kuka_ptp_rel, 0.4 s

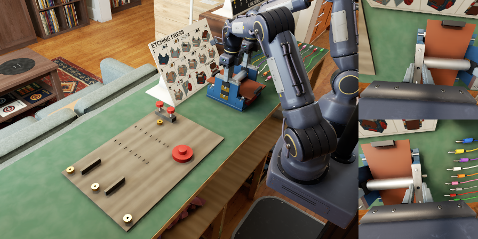R joints -13 29 -15 92 -15 62 8, 490 -235 138, -1 0 -100, 0 -100 0, 19. L joints -38 51 -4 73 -14 69 41, 489 -66 138, 0 0 -100, 0 -100 0, 19. Torso joints 530. Base. Camera -13 897 773, 48 -60 -64, -77 -63 1

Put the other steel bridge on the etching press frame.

R: PTP_REL {A1 0.08, A2 0.12, A3 0.03, A4 -0.23, A5 0.09, A6 0.20, A7 -0.10}
R: GRIP(34.3)
L: PTP_REL {A1 -0.01, A2 0.09, A3 -0.05, A4 -0.04, A5 -0.04, A6 -0.02, A7 0.03}
L: GRIP(34.3)
